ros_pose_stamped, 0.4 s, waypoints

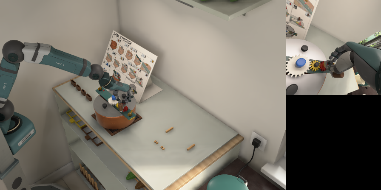R 412 -469 195, 1 -1 -100, 58 -82 1, 21, tips 15 28 125, 24 63 125, 7 65 125. Base. Camera -647 -1158 1270, 68 37 -64, 45 -89 -4
pose: {position: {x: 0.4118, y: -0.4693, z: 0.1952}, orientation: {x: 0.953, y: 0.303, z: 0.002, w: 0.005}}
gripper: {position: 0.0207}
thumb: {thumb_x: 0.0153, thumb_y: 0.0283, thumb_z: 0.1248}
index: {index_x: 0.0243, index_y: 0.0634, index_z: 0.1255}
middle: {middle_x: 0.0065, middle_y: 0.0647, middle_z: 0.1253}
base: {forward: 0.0000, left: 0.0000, turn_left: 0.000}

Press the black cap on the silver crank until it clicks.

pose: {position: {x: 0.4118, y: -0.4693, z: 0.1972}, orientation: {x: 0.954, y: 0.299, z: -0.001, w: 0.002}}
gripper: {position: 0.0321}
thumb: {thumb_x: 0.0153, thumb_y: 0.0231, thumb_z: 0.1245}
index: {index_x: 0.0236, index_y: 0.0703, index_z: 0.1252}
middle: {middle_x: 0.0065, middle_y: 0.0710, middle_z: 0.1248}
base: {forward: -0.0006, left: 0.0000, turn_left: 0.001}
